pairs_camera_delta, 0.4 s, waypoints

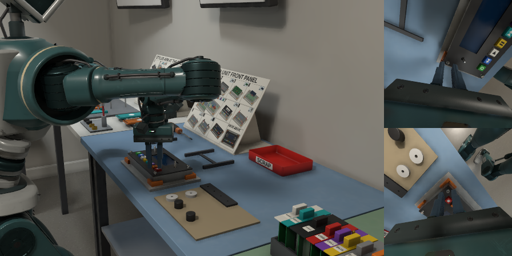R -109 105 1216, 1 96 27, -100 0 4, 18. L -110 39 1444, 0 96 28, -79 17 -59, 18. Base. Camera 507, 0 -96 -27

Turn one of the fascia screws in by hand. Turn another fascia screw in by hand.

R: position x=+0 y=+2 z=+0 rotation rx=+0.0 ry=-6.7 rz=-1.9 grip=-4 | L: position x=+1 y=+6 z=+1 rotation rx=-0.4 ry=-4.2 rz=-1.5 grip=-4 | base forward=+0 left=+0 turn_left=+0.0
